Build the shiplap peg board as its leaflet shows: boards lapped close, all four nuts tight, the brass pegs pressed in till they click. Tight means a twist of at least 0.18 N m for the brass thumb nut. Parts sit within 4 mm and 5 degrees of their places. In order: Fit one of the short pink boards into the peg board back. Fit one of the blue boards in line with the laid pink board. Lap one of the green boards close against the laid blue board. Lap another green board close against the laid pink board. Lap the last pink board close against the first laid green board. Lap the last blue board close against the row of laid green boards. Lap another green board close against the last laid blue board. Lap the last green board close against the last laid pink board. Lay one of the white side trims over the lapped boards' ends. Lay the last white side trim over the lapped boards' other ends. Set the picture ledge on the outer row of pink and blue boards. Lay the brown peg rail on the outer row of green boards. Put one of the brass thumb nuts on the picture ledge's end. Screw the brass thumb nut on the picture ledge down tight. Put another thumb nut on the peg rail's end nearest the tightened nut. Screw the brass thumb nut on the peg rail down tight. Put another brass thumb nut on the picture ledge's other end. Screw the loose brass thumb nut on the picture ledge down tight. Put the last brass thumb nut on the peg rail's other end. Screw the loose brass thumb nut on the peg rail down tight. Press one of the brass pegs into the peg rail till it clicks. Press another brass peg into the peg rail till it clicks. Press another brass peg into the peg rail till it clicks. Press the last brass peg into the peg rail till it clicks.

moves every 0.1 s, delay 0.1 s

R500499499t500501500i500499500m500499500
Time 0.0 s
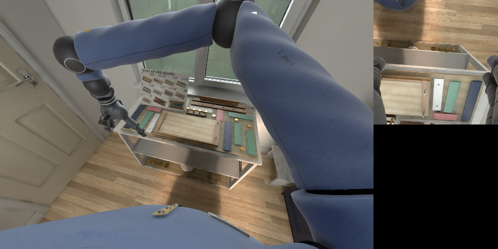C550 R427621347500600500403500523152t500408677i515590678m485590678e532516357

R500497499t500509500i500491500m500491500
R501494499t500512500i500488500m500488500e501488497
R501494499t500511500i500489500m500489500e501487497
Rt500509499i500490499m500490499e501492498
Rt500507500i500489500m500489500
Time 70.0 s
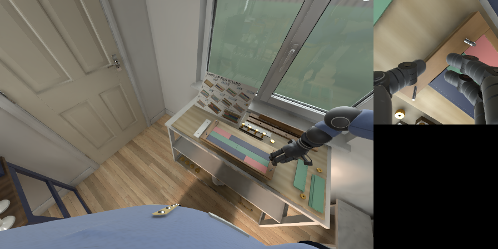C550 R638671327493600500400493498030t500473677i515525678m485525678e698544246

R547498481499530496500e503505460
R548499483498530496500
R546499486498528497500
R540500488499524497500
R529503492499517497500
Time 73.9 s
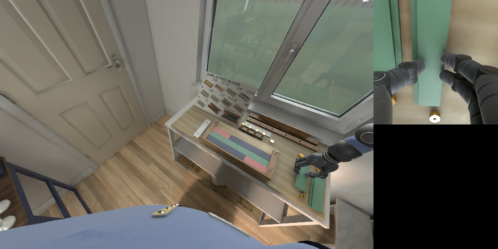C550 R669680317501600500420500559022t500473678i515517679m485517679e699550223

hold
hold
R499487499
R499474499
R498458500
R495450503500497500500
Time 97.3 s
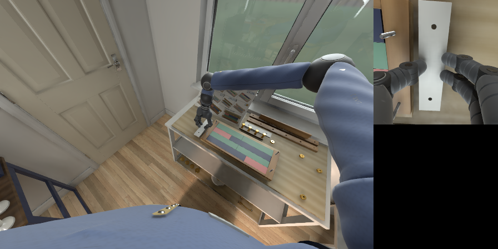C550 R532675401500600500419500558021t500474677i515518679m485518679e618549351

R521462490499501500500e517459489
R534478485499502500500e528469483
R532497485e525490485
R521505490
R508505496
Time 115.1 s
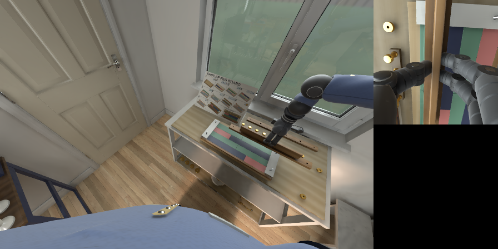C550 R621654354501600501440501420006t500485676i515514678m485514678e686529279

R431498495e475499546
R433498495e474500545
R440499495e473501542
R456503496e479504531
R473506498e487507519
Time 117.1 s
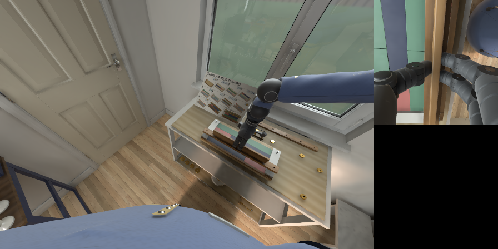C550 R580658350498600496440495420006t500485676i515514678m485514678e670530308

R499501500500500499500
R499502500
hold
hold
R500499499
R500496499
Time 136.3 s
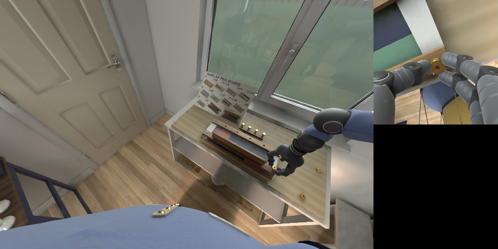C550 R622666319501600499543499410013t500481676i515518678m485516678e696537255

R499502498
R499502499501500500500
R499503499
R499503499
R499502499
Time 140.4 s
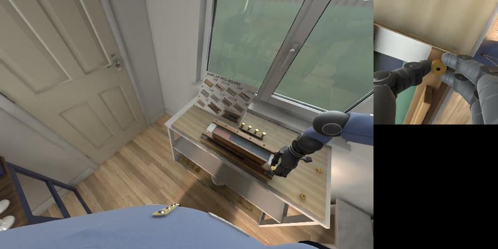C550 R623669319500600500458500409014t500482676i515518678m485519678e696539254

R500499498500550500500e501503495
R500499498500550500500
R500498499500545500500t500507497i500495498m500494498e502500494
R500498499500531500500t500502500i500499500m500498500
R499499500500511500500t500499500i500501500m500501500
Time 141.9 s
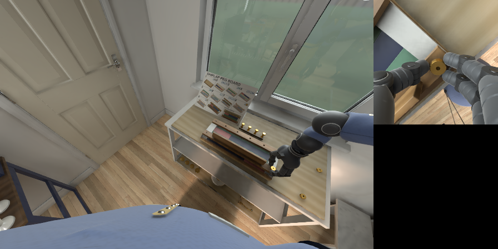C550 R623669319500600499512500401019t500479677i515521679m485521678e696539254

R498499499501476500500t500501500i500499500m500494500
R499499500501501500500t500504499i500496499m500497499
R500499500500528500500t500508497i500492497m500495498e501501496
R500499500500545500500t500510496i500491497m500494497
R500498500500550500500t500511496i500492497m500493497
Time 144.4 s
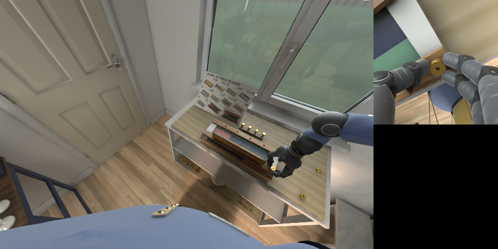C550 R622669319500600500537500407018t500480677i515520678m485520678e696538255

R499498500500523500500t500504498i500497499m500497499
R500498500500543500500t500508496i500494497m500494497
R501499500500550500500t500510496i500493497m500493497e501504495
R501499499500550500500t500511496i500492497m500492497
R501498499500550500500t500511496i500492497e502502493
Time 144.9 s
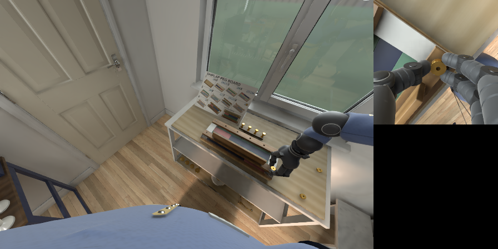C550 R623669319500600500482500402015t500481676i515518678m485518678e696539254

R501498499500550500500m500492497
R500498498500550500500m500491497
R500498498500550500500i500491497e502502493
R500498498500549500500t500509496i500493497m500493497
R500498498500538500500t500504499i500497499m500497499
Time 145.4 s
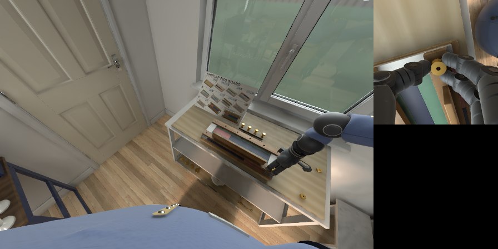C550 R624669318500600500411500454014t500482676i515519678m485518678e696541252

R500498499500521500500t500499500i500501500m500501500
R499498500500493500500t500498500i500502500m500502500
R498498500500467500500t500497500i500503500m500503500e499496501
R498498500500453499500t500496500i500503500m500504500
R498498501500450499500t500496500i500503500
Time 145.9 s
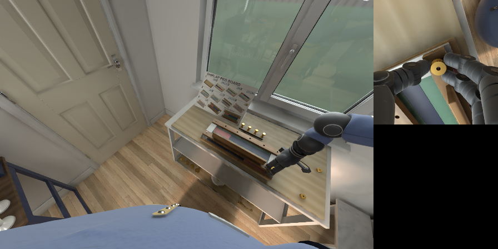C550 R624669318500600500413500450020t500479676i515522678m485522678e696540252

R497499500500450500500t500497500i500502500
R497499500500450500500t500498500e500499500
R497498500500450500500t500501500i500499500m500499500
R497498500500450499500t500505500i500495500m500494500e501497500
R497499499500450499500
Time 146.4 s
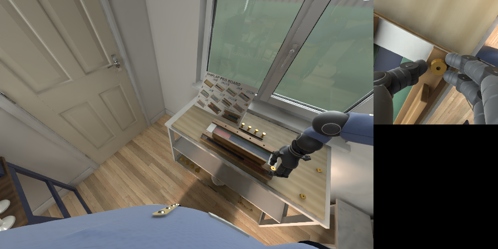C550 R623669319500600499486499401025t500476677i515524678m485524678e696539254

R497499499501455500500t500505500i500495500m500494500e500497498
R497499499500469500500t500502500i500495500m500499500
R498498499500483500500t500503499i500498499m500498499
Rt500507497i500495498m500495498
Rt500510496i500493497m500493497
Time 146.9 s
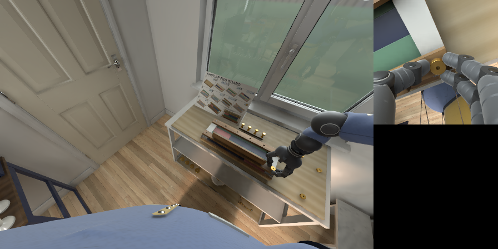C550 R622669319500600499543500410016t500480677i515520678m485518678e696538256

Rt500508497m500494498
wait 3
R500497500
hold
Rt500508497i500493498
Rt500509497i500492498m500493498
Rt500510496i500491497m500492497
Rt500511496
R500497499500514500500
R501497499500534500500
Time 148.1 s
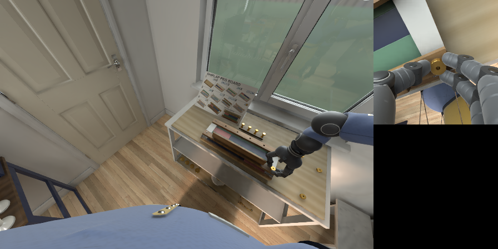C550 R622669319500600499541500409014t500482676i515519678m485517678e696538255

R502498499500546500500
R502498499500550500500e501502494
R502498499500551500500
R502498499500551499500
R502498498500551500500e500503495
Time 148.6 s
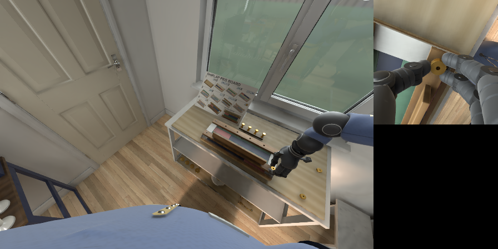C550 R623669319499600500460500408014t500482676i515519678m485518678e696539253

R501498497500551500500
R501498497500551500500
R501498497499547500500t500507497i500494498m500494498e502502494
R501498497499533500500t500502499i500498499m500498499
Rt500499500i500501500m500501500
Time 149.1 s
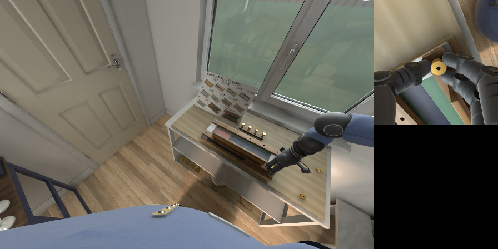C550 R624669318499600500404499472014t500482676i515519678m485518678e696541252

R499498499500485499500t500497500i500502500m500502500
R499497500500462499500t500496500i500503500m500503500
R498498500500451500500t500495500i500504500m500504500e500500499
R498498500500449500500t500495500
R497498500501450500500i500501499m500502499e499498500
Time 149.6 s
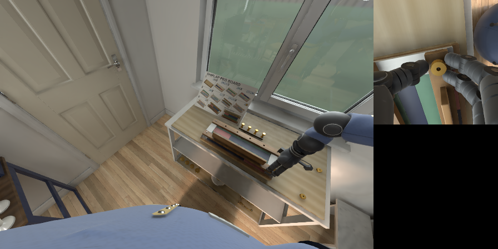C550 R624669318500600500427499431024t500477676i515524678m485523678e696540252

R497498500500450500500i500500499m500501500
R497499500500450499500t500503500i500496500m500496500
R497499499500450499500t500504500e500500501
R497499498501450500500t500504500i500496500m500495500
R497498499501458500500t500504500i500495500m500495500e500499497
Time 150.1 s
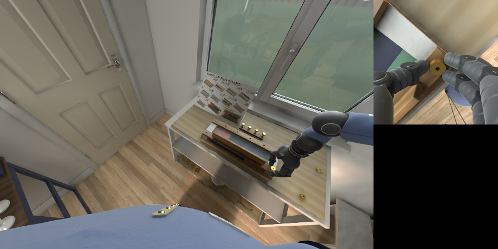C550 R623669318500600499510499401021t500478676i515521678m485521678e696539254

R498498499500474500500t500504500i500495500m500495500
R499498500500498500500t500499500i500495500m500495500
R500499500500526500500t500502499i500498499m500498499
R501499500500544500500t500507498i500496498m500495498e501502496
R501499500500550500500t500512495i500494497m500492496
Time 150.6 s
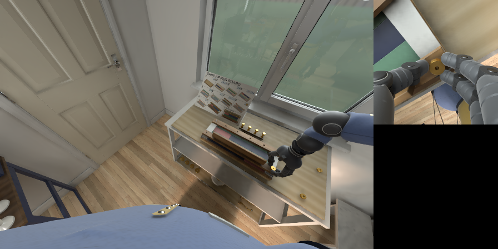C550 R623668318500600500517500401017t500478677i515517678m485518679e696539254

R500498500500550500500t500512495m500490496
R500498499500550500500t500511496i500493498m500488496e501502495
R501498498500550500500
R501498498500550500500
R501498498500550500500e501503494
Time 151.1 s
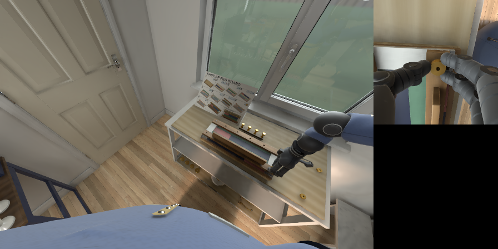C550 R624669318500600500432500427014t500481676i515517678m485519679e696539253

R501498498500549500500t500508497i500494498m500490497
R500498499500536500500t500503499i500498499m500496499
R500499499500518500500t500499500i500501500m500501500
R500498500500490500500t500498500i500502500m500502500
R499498501500465499500t500496500i500503500m500503500e500497501
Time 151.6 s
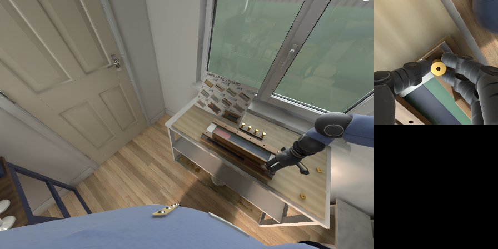C550 R624669318499600500403499477017t500481676i515518678m485521679e697541251

R498499501500452499500t500495500i500503500m500503500
R497498501500450499500t500497500i500502499m500503499e500496502
R497498500500450500500i500502499
R497498500500450500500t500499500i500502500
R497499499500450500500t500501501i500499501m500497500e501500498
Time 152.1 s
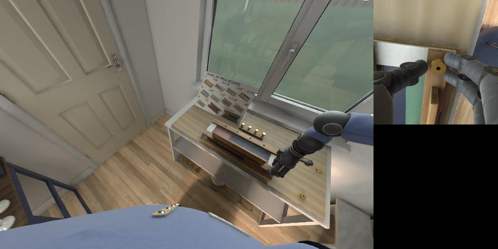C550 R623669319500600500453499412025t500476676i515522677m485524678e696539253

R497499499501450500500t500504501i500496501m500495500
R497499499501450499500t500504500m500495500e501498498
R497499499500456499500t500506500i500494500m500494500
R498498499500470500500t500501500i500494500m500494500
R499498499500492500500i500498500m500498500
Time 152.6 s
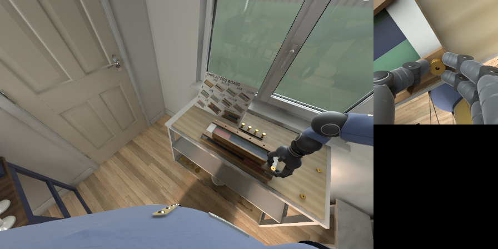C550 R623669319500600500536499407017t500479677i515519679m485519678e696539255

R500498499500521500500t500505498i500496498m500497499e501502495
R500499500500541500500t500511496i500494497m500495497
R500499500500549500500t500514494i500492496m500491496e501501496
R501498500500551500500t500513495
R501498499500550500500i500492497m500490497
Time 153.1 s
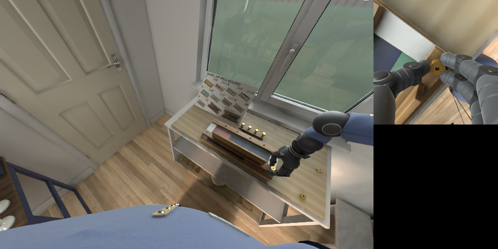C550 R623669319500600500484500401014t500481676i515516678m485518678e696539254

R501498499500550500500e502502493
R501498498500550500500
R500498498500550500500
R500498498500550500500t500510496m500490496e501504494
R500498498500539500500t500505499i500496499m500495499
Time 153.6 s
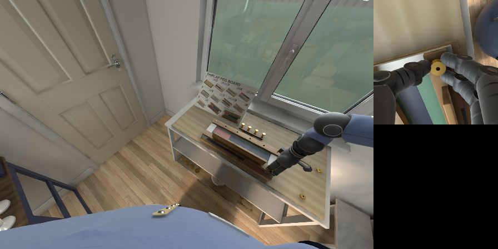C550 R624669318499600500412500453014t500482676i515517678m485519678e697541252

R500498499500523500500t500499500i500501500m500501500
R500498500500496499500t500498500i500502500m500502500
R499498501500469499500t500497500i500503500m500503500e500498501
R498498501500454500500t500496500i500503500m500503500
R498498500500450500500t500496500i500504500m500504500e500498499
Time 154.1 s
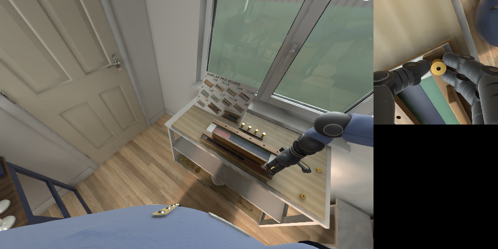C550 R624669318500600500412500452020t500479677i515521679m485522679e696541252

R498499500500450499500t500496500i500504499m500503499
R497498500500450499500i500502499m500501499
R496499500500450500500i500501500e501499499
R497499499500449500500t500505500i500496500m500495500e501497498
R497499499501450500500
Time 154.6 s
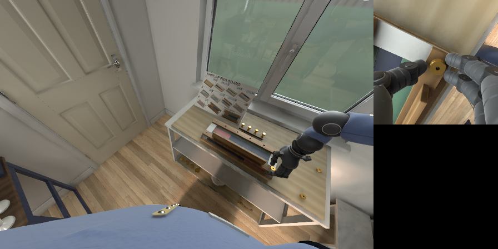C550 R623669319500600499485499401027t500475677i515524678m485524678e696540254

R497498499501454500500t500505500i500495500m500495500
R498498499500467500500t500505500i500495500m500495500e500498499
R498499499500487499500t500500499i500495500m500495500
R499498500500515500500t500500499i500495500m500495500
R500499500500538500500t500504499i500498499m500498499
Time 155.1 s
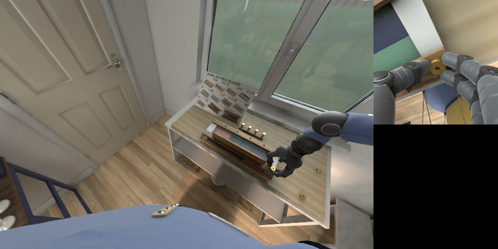C550 R622669318500600500537500407017t500479677i515518678m485518679e696538255

R501499500500549500500t500509497i500496498m500495497e502503494
R501499500500551500500t500514496i500494497m500492496
R500498499500550500500i500493497m500490496
R500498498500550500500e501504494
R501498498500550500500m500489496
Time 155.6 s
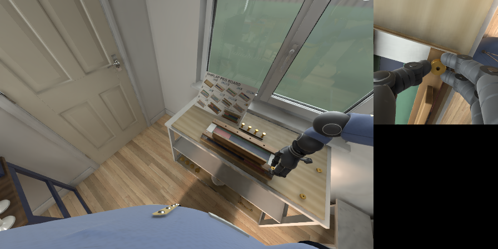C550 R623669318500600500453500412014t500482676i515517678m485519678e696540253

R500498498500550500500e501501495
R500499498500550500500
R500498499500542500500t500505498i500496499m500494498
R500498499500527500500t500500499i500499500m500500501
R500498500500502500500t500498500i500501500m500501500
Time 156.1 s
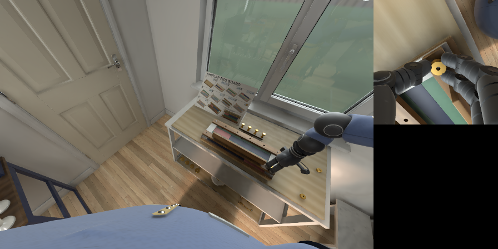C550 R624669318500600500403500475014t500482676i515518678m485520678e697541251

R499499500500474500500t500497500i500502500m500502500e500496499
R498499501500456500500t500496500i500503499m500503499
R498498501500450499500t500494500i500504499m500504499
R498498500500449499500t500496500i500504499m500504499
R497498500500449500500i500503500m500501500e500498500
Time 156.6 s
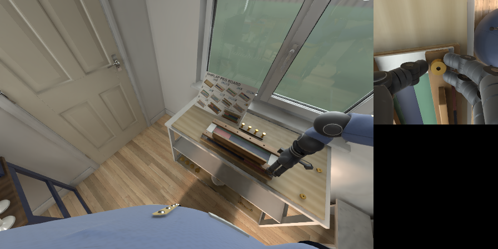C550 R624669318500600500432500426024t500476676i515522677m485524678e696540252

R497498500500450500500
R497498500501450500500t500505500i500497501m500496500
R497499499501450500500m500495500e500499498
R497499498500452499500i500496500m500495500
R497498500500465499500i500495500m500495500
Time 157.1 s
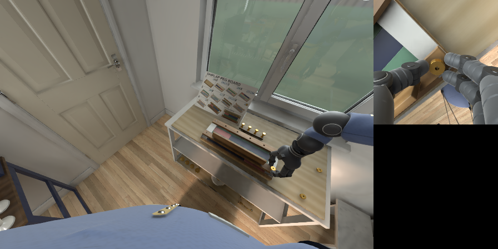C550 R623669318500600500517500402021t500478677i515522678m485521678e696539254

R498499499500480500500t500499500i500495500m500495500
R499499499500491500500i500495500m500495500
Rt500503499i500499499m500499499
Rt500509497i500497498m500498498
Rt500512496i500493497m500494497
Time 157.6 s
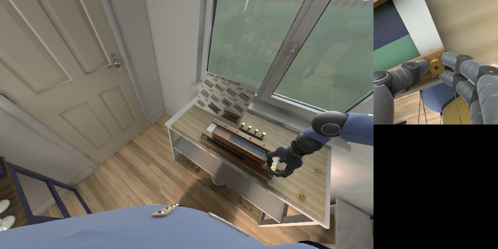C550 R622669318500600499544499410017t500478677i515518678m485517678e696539255

R499498500t500512496i500492497m500492497
hold
R499498499500509500500i500491497m500491497
R500498499500528500500e502500494
R501498499500544500500
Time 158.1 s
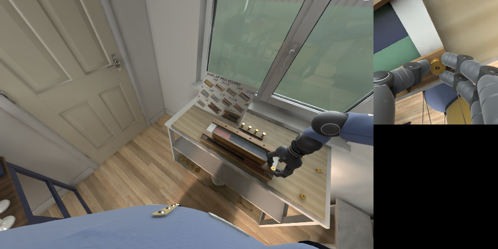C550 R622669318500600499535499406014t500481676i515518678m485517677e696539255

R501498499500550500500
R501498499500551500500e502502493
R502498499500550500500
R501498499500550500500
R501498498500550500500e502502492
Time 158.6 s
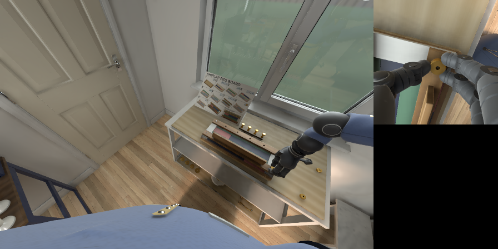C550 R623669318500600500448500414014t500481676i515517678m485517677e696540253

R502498498500551500500
R501498497500549500500t500509497i500493498m500493498
R501498497499538500500t500503499i500497499m500497499
R501498498499521500500t500499500i500500499m500500499
R500498499500493499500t500498500i500501500m500501500e500499499
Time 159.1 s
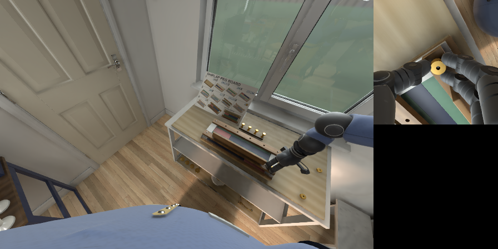C550 R624669318499600500403499477015t500481676i515519678m485519678e697541251

R499499499500467499500t500496500i500502499m500501499
R498498500500453499500t500495500i500503500m500502500e500498501
R498498500500449500500
R498498500500449500500i500502500m500502500e500496500
R497499500500449499500
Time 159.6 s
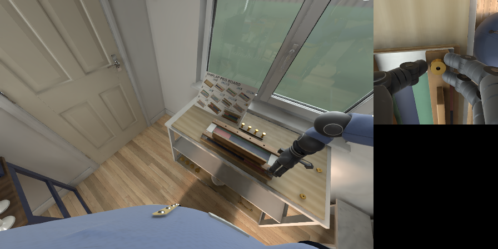C550 R624669318499600500437499423024t500476676i515522678m485522678e696540252

R496498500501450499500m500499500
R496499499500450500500t500504500i500496500m500495500e501500498
R498499498500450500500e499498500
R498499499500455500500t500504500m500495500
R498498500501469500500t500499500i500496500m500495500
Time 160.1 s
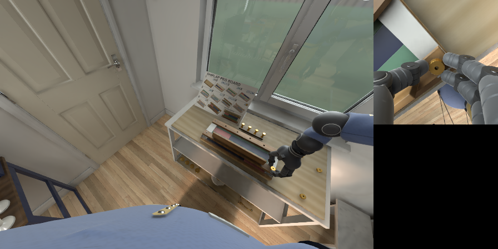C550 R623669318500600500522500403019t500478677i515520678m485519678e696538254

R498498499500489500500t500499500i500496500m500501500
R499498499500518500500i500496500m500501500
R500499501500540500500t500505499i500499500m500498499e502501495
R501499500500549500500t500508498i500497498m500494498
R500498500500550500500t500511496i500495497m500491497
